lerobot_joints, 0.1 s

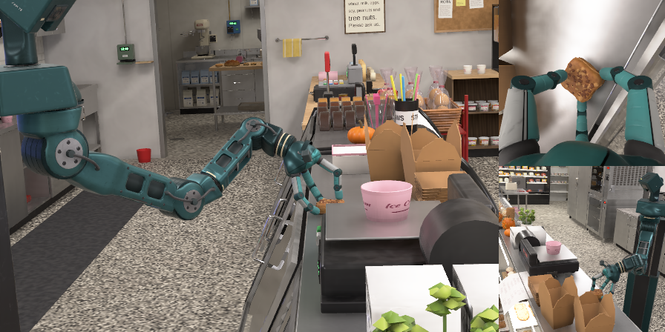R joints -3 56 67 -58 -80 -131, 709 -121 1247, 25 -43 -87, -44 75 -50, 60, tips 0 -35 151, 35 20 152, -34 20 152. Torso joints 823. Camera -618 -1478 1727, 62 76 -20, 77 -64 -5
{"j1.pos": -3.4, "j2.pos": 56.2, "j3.pos": 67.3, "j4.pos": -58.1, "j5.pos": -80.4, "j6.pos": -131.2, "grip.pos": 40, "thumb_x.pos": 0.0, "thumb_y.pos": -34.8, "thumb_z.pos": 150.9, "index_x.pos": 34.7, "index_y.pos": 20.0, "index_z.pos": 152.1, "middle_x.pos": -34.3, "middle_y.pos": 19.8, "middle_z.pos": 152.3, "t1.pos": 822.7}

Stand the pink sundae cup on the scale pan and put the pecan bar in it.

{"j1.pos": -3.4, "j2.pos": 56.7, "j3.pos": 67.4, "j4.pos": -58.1, "j5.pos": -80.7, "j6.pos": -131.8, "grip.pos": 31, "thumb_x.pos": 0.0, "thumb_y.pos": -35.0, "thumb_z.pos": 150.6, "index_x.pos": 22.4, "index_y.pos": 13.0, "index_z.pos": 148.7, "middle_x.pos": -23.5, "middle_y.pos": 13.2, "middle_z.pos": 149.4, "t1.pos": 822.9}
